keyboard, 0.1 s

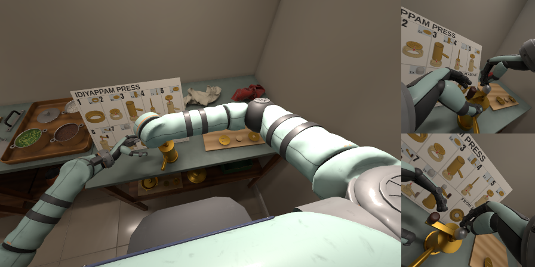R -138 494 321, 0 100 0, -8 0 100, 0, tips 14 49 100, 21 41 103, 4 39 101. L -201 497 281, 93 34 10, 10 0 -99, 49, tips 13 -9 104, 20 -70 106, 6 -71 105. Base. Head -13 54. Camera 662, 1 83 56, 100 -1 0

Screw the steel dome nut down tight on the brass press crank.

R> a1 r2 w2
